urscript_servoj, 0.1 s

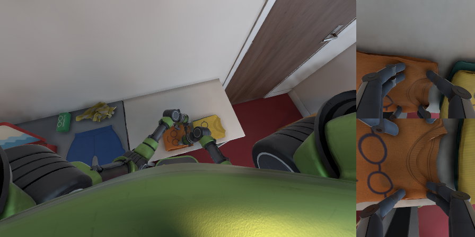R joints -18 -24 97 42 -69 84, 273 -88 36, 5 1 -100, 14 -99 0, 42, tips 0 -30 145, 12 29 146, -12 29 146. L joints -35 4 72 38 -54 118, 396 -74 37, -5 -1 -100, 15 -99 0, 42, tips 0 30 145, 12 -29 147, -12 -29 147. Torso joints 770. Base. Camera 88 -7 990, 36 -4 -93, -12 -99 0
servoj([-0.3111, -0.4145, 1.6938, 0.7391, -1.2028, 1.4700]) # right
rq_move(170) # right
set_thumb([0.000, -0.030, 0.145]) # right
set_index([0.012, 0.029, 0.146]) # right
set_middle([-0.012, 0.029, 0.146]) # right
servoj([-0.6116, 0.0703, 1.2524, 0.6636, -0.9413, 2.0540]) # left
rq_move(170) # left
set_thumb([0.000, 0.030, 0.145]) # left
set_index([0.012, -0.029, 0.147]) # left
set_middle([-0.012, -0.029, 0.147]) # left
set_torso([0.770])
set_base([0.000, 0.000, 0.0000])

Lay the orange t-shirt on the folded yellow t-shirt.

servoj([-0.2781, -0.4189, 1.6955, 0.7370, -1.2220, 1.4440]) # right
rq_move(169) # right
servoj([-0.6219, 0.0801, 1.2385, 0.6630, -0.9313, 2.0604]) # left
rq_move(171) # left
set_base([0.000, 0.000, -0.0001])
